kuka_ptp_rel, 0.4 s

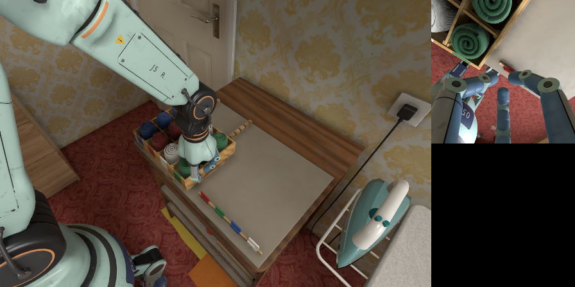R joints -7 7 131 -1 33 81, 327 42 138, 0 0 -100, 28 -96 0, 17, tips 0 -17 146, 15 8 146, -14 8 146. Torso joints 262. Base. Camera 169 -284 684, 35 54 -77, 83 -56 -1

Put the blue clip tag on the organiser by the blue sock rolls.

PTP_REL {A1 4.97, A2 0.01, A3 -0.13, A4 1.25, A5 0.10, A6 -21.87}
GRIP(17.9)
